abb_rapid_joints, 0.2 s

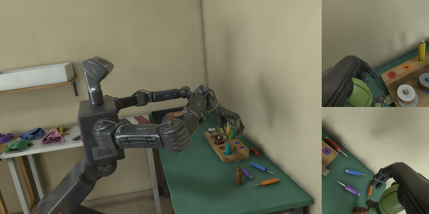R joints 98 49 -83 101 58 -93 55, 551 -280 181, -2 -23 -97, 98 -19 3, 30, tips 15 24 125, 23 70 126, 6 70 125, -10 40 66, -22 39 59. L joints 78 43 -73 78 -101 46 -153, 654 174 105, 10 -37 -92, -97 19 -18, 25, tips 15 -19 124, 15 -75 125, 6 -43 74, -10 -40 66, -21 -39 60. Torso joints 278. Base. Camera 55 -1254 663, 20 94 -29, 96 -24 -12
T_ROB_R: MoveAbsJ [98.4,49.3,-83.3,101.3,58.0,-92.8,54.6], vmax, fine, tool0;
T_ROB_R: g_MoveTo 30.1;
T_ROB_R: Set_thumb [14.9,24.5,124.5];
T_ROB_R: Set_index [23.4,69.7,125.7];
T_ROB_R: Set_middle [6.1,69.6,125.4];
T_ROB_R: Set_ring [-9.9,40.1,66.1];
T_ROB_R: Set_little [-21.6,39.3,59.3];
T_ROB_L: MoveAbsJ [78.1,43.1,-72.8,77.9,-101.5,45.8,-152.6], vmax, fine, tool0;
T_ROB_L: g_MoveTo 25.0;
T_ROB_L: Set_thumb [15.0,-18.9,124.3];
T_ROB_L: Set_index [15.3,-74.6,124.9];
T_ROB_L: Set_middle [6.5,-43.3,74.3];
T_ROB_L: Set_ring [-9.7,-40.0,65.9];
T_ROB_L: Set_little [-21.4,-38.8,59.7];
Set_torso [277.6];
Set_base [0.0,0.0,0.0];

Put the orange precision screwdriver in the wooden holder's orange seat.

T_ROB_R: MoveAbsJ [97.5,49.6,-83.6,99.0,56.4,-93.7,61.2], vmax, fine, tool0;
T_ROB_R: g_MoveTo 30.2;
T_ROB_R: Set_thumb [14.9,24.6,124.5];
T_ROB_R: Set_index [23.4,69.6,125.7];
T_ROB_R: Set_middle [6.1,70.2,125.5];
T_ROB_R: Set_ring [-10.0,40.0,66.1];
T_ROB_R: Set_little [-21.6,39.3,59.4];
T_ROB_L: g_MoveTo 24.9;
T_ROB_L: Set_thumb [15.1,-18.7,123.7];
T_ROB_L: Set_index [15.5,-75.2,125.0];
T_ROB_L: Set_middle [6.5,-43.3,74.4];
T_ROB_L: Set_ring [-9.8,-39.9,65.9];
T_ROB_L: Set_little [-21.3,-39.2,59.9];
Set_base [0.1,0.2,0.0];
